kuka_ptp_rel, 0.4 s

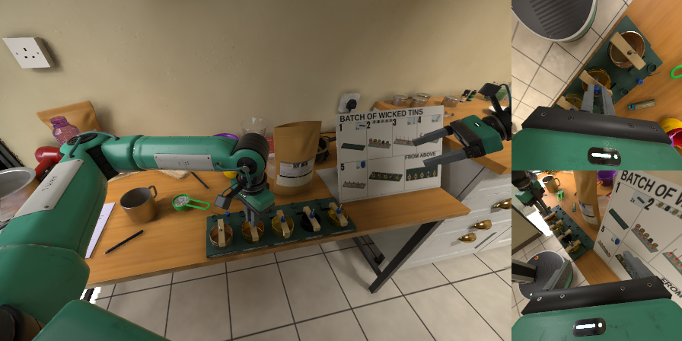R joints -60 135 53 72 165 -69 98, 698 -264 232, 3 77 -64, 100 -4 -1, 100. L joints 87 42 -83 124 -89 96 -128, 454 139 85, -1 0 -100, 51 86 0, 12. Torso joints 463. Base. Head 18 38. Camera 138 26 517, 75 24 -62, 31 -95 0

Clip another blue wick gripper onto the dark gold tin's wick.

L: PTP_REL {A1 -1.03, A2 -0.02, A3 -0.64, A4 -0.24, A5 -1.41, A6 -0.67, A7 -0.32}
L: GRIP(0.1)
